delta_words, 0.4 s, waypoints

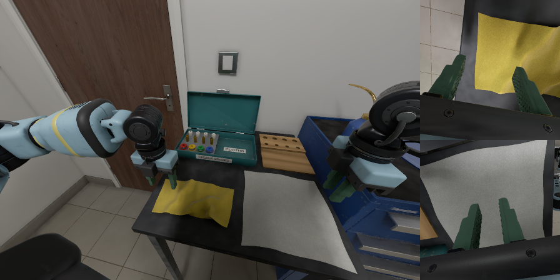R 293 291 201, 0 100 1, -20 1 -98, 24. L -146 362 278, 0 100 0, 98 0 -20, 62. Base. Head 20 36. Camera 417, 0 58 81, 100 0 0

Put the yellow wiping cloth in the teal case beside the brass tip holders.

R left 1 down 1 tipaway 0 L left 1 down 8 near 2 ccw 2 close 4 B500500500
